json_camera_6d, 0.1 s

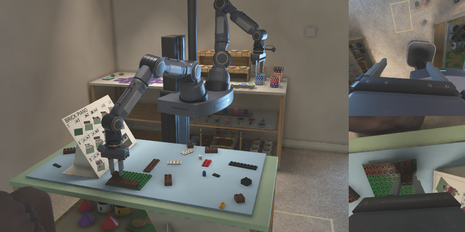R -245 240 1440, 3 95 31, -94 -8 33, 30. L 507 -262 2054, 3 95 31, -55 27 -79, 110. Base. Camera 719, -3 -95 -31
{"right": {"position": [-0.245, 0.240, 1.440], "rotation": [-0.342, 0.299, -0.891, -0.939, -0.079, 0.334], "gripper": 0.030}, "left": {"position": [0.507, -0.262, 2.054], "rotation": [0.832, 0.150, -0.534, -0.554, 0.273, -0.786], "gripper": 0.110}, "base": [0.000, 0.000, 0.000]}

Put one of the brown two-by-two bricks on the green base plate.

{"right": {"position": [-0.244, 0.246, 1.441], "rotation": [-0.341, 0.297, -0.892, -0.939, -0.079, 0.333], "gripper": 0.020}, "left": {"position": [0.507, -0.262, 2.054], "rotation": [0.832, 0.150, -0.535, -0.555, 0.272, -0.786], "gripper": 0.110}, "base": [0.000, 0.000, 0.000]}
